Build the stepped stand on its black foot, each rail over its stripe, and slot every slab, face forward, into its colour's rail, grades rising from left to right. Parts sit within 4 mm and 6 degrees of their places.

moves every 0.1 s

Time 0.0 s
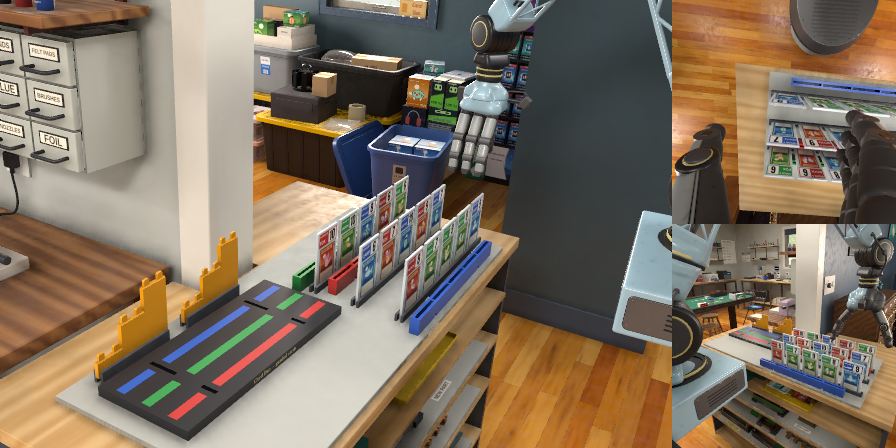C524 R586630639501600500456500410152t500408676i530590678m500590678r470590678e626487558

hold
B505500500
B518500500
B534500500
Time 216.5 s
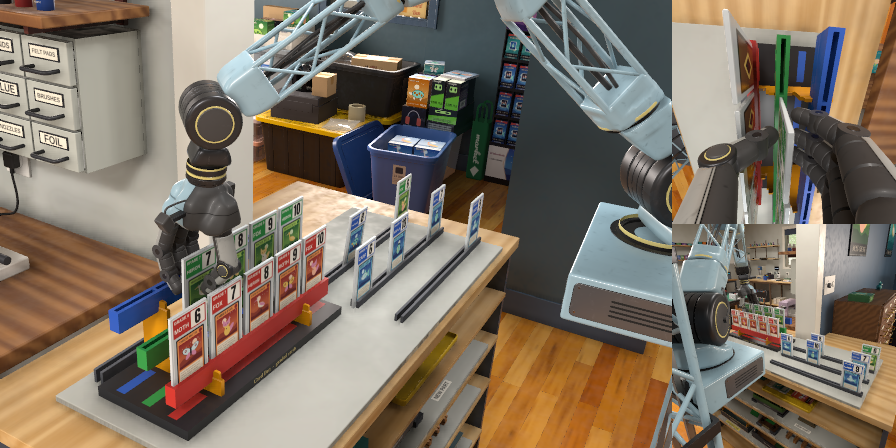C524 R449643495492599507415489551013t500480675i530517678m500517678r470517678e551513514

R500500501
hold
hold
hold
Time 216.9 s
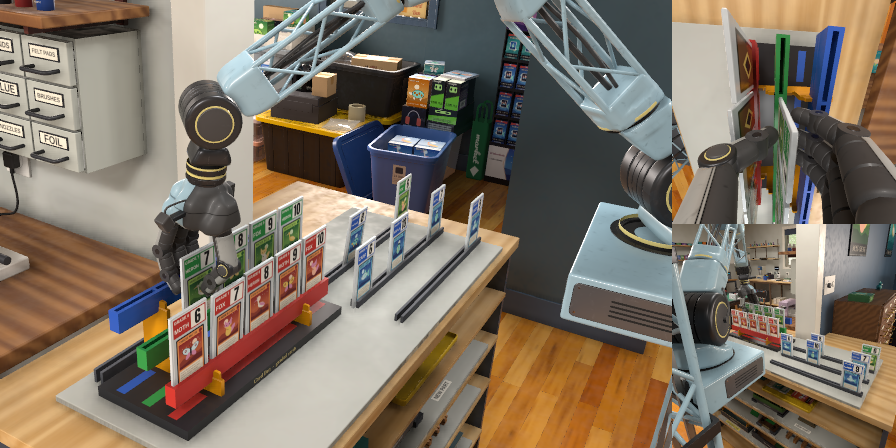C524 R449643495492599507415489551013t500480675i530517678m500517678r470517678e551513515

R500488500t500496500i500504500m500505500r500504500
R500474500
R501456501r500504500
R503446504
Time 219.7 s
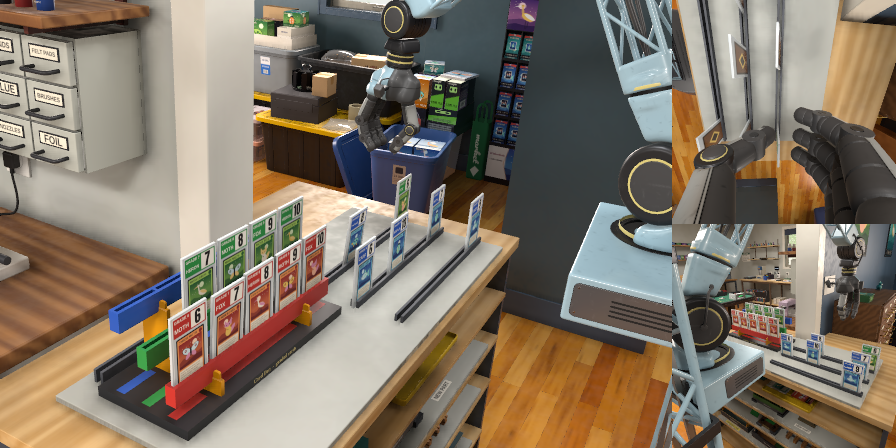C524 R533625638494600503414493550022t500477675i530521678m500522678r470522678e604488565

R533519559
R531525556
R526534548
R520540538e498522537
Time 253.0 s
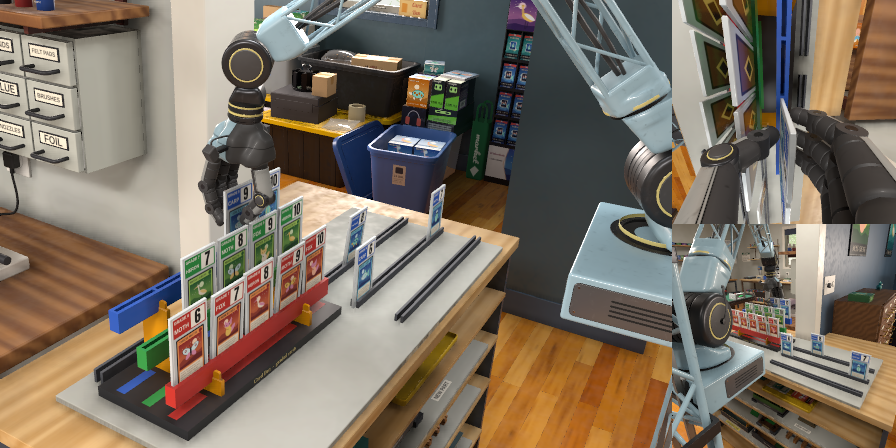C524 R459631538494600505415492553010t500482676i530515678m500515678r470516678e563502531

Rt500499500i500501500r500501500
hold
hold
hold
hold
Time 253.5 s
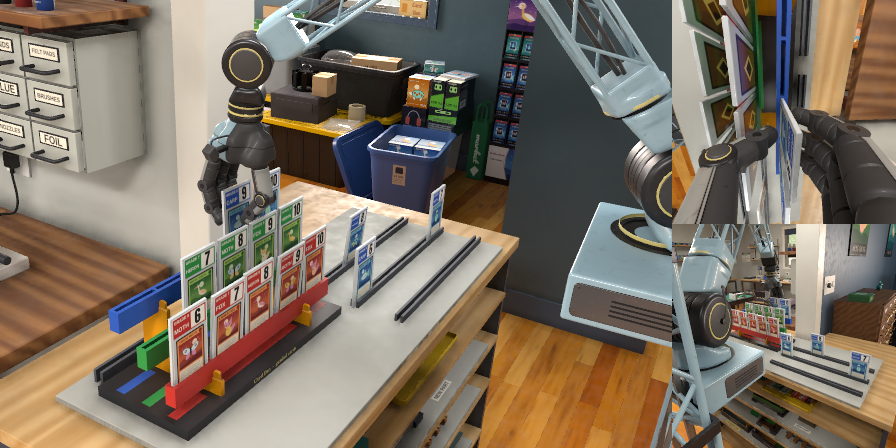C524 R459631538494600505415492553014t500480676i530518678m500517678r470518678e563502531

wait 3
R501500499
R502500499
R503499499
hold
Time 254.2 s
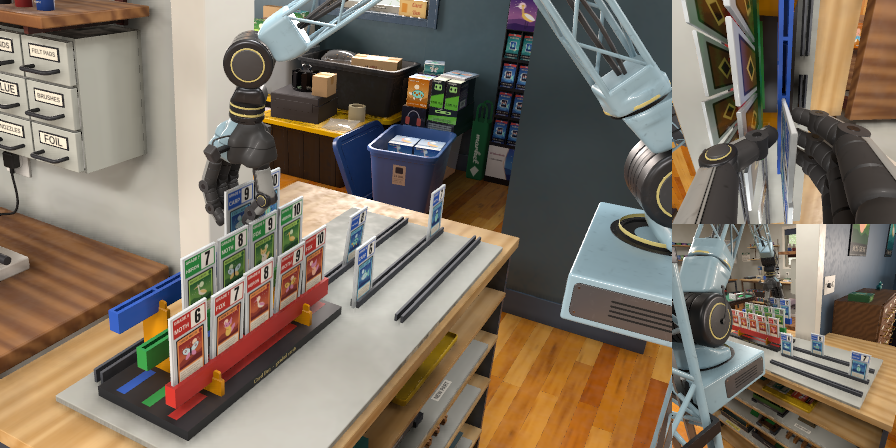C524 R460631538494600505415492553014t500480676i530518678m500517678r470518678e563501531

R501500500
hold
R501500500
hold
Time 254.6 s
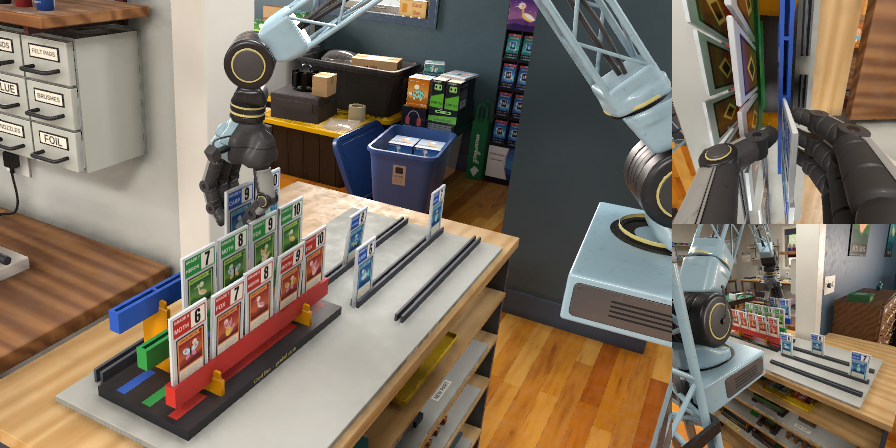C524 R460631538494600505415492553014t500480676i530518678m500517678r470518678e564501531

R499500500
R497500501
hold
R499500502
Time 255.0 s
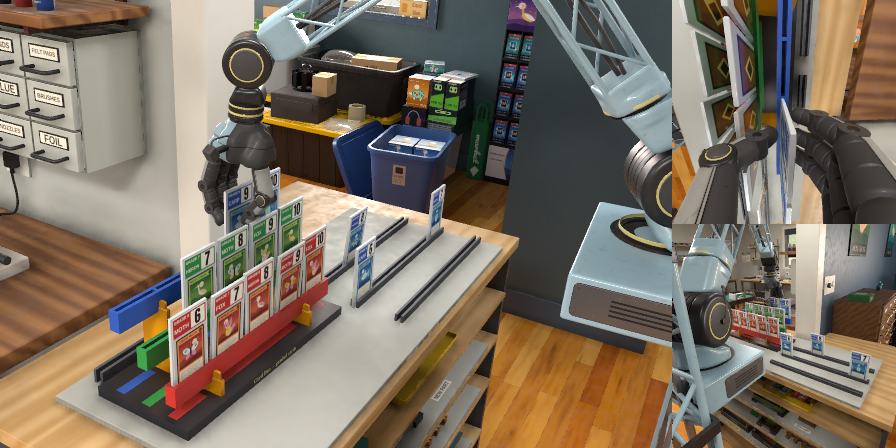C524 R459631538494600505415492553014t500480676i530518678m500517678r470518678e563501531

hold
hold
hold
hold
R500489500t500497500i500504500m500504500r500504500
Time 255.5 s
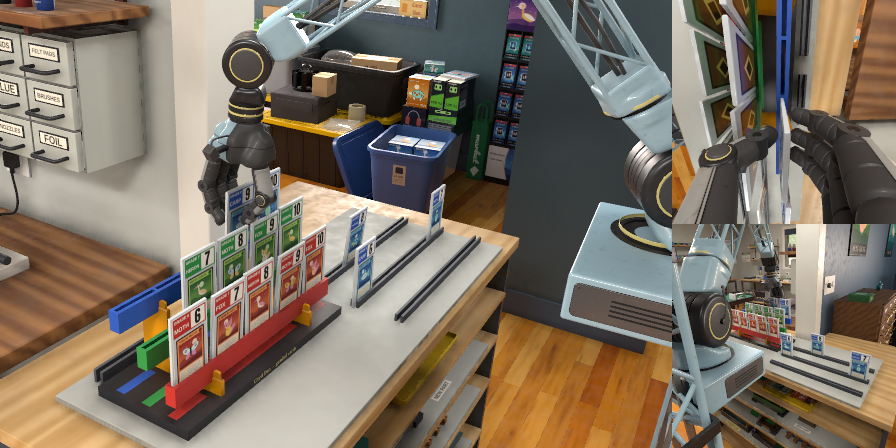C524 R459631538494600505415492553014t500480676i530518678m500517678r470518678e563502531

R500477500t500496500
R501461500
R503453503
R511456514
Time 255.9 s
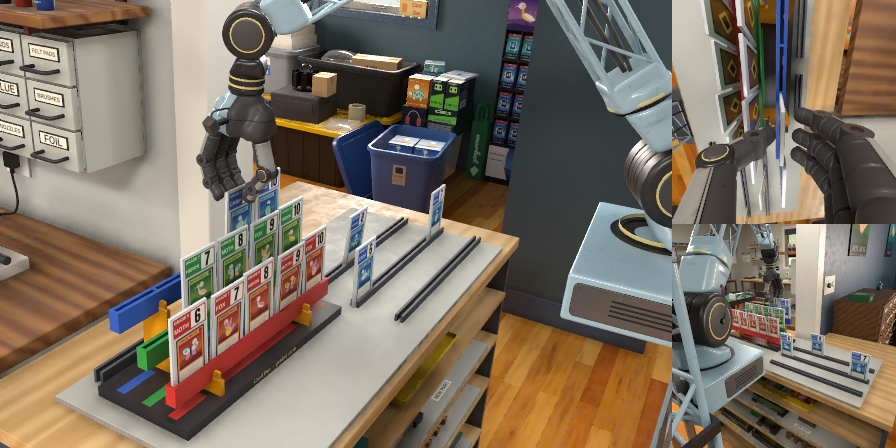C524 R459617539494600505415492553021t500476676i530521678m500521678r470521678e569497530

R521464527
R531477540
R538488548499499499500
R540497551
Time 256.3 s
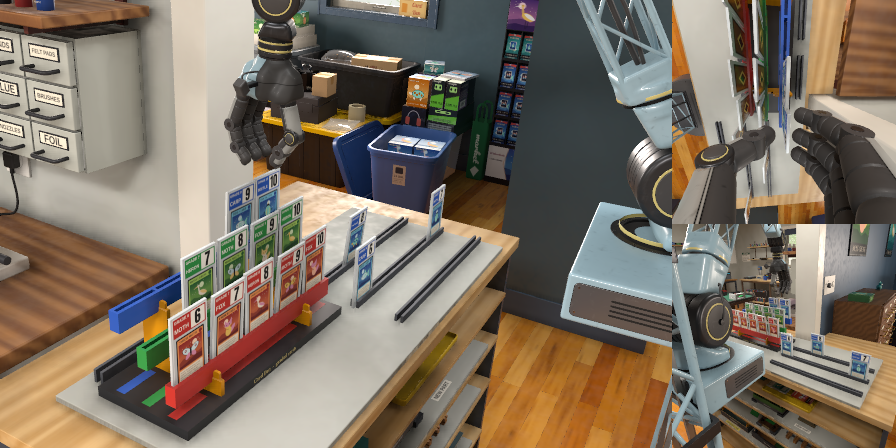C524 R472606553494600504415492552022t500476676i530521678m500521678r470522678e581489535

R540502553
R541507552500499500500
R540510551
R540513551500499499500
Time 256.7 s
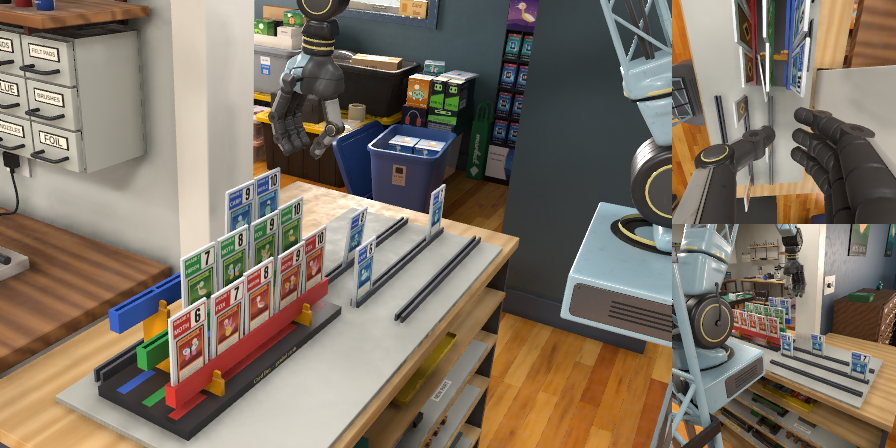C524 R489608575493600504414492551022t500476676i530521678m500521678r470522678e592485540

R539518550
R537525548500499499500
R535531546
R531540540
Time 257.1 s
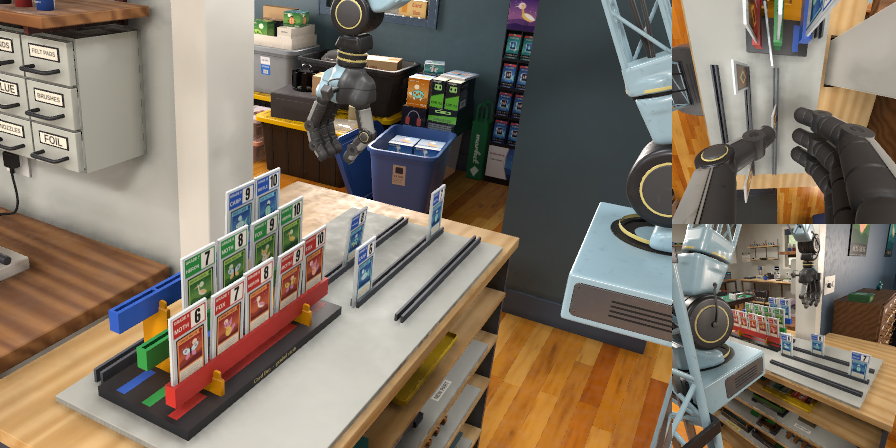C524 R506618595494600503414493550022t500476676i530521678m500521678r470522678e596485547

R526547533
R518552523
R511551515
R505541507
